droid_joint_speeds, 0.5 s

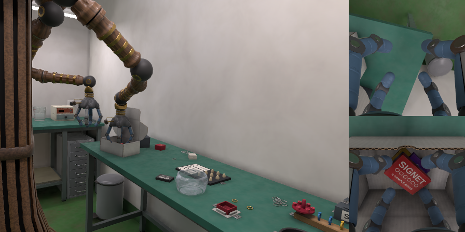R joints -4 54 -104 75 57 -70 23, 472 206 879, 0 0 -100, 39 92 0, 75, tips 0 -47 179, 47 0 179, 0 47 179, -46 0 179. L joints -59 -53 50 127 37 -87 -2, 328 429 968, 0 0 -100, -92 39 0, 75, tips 0 47 179, 46 0 179, 0 -47 179, -47 0 179. Torso joints 619. Base. Camera -51 -1320 1270, 51 85 -12, 86 -51 6

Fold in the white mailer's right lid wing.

[0.07, 0.05, 0.02, 0.19, 0.00, -0.12, 0.07, 0.62, 0.000, 0.000, 0.000, 0.000, 0.000, 0.000, 0.000, 0.000, 0.000, -0.002, 0.000, 0.001, 0.00, 0.00, 0.00, 0.00, 0.00, 0.00, 0.00, 0.62, 0.000, 0.000, 0.000, 0.000, 0.000, 0.000, 0.000, 0.000, 0.000, 0.000, 0.000, 0.000, 0.000, 0.000, 0.000, 0.000]
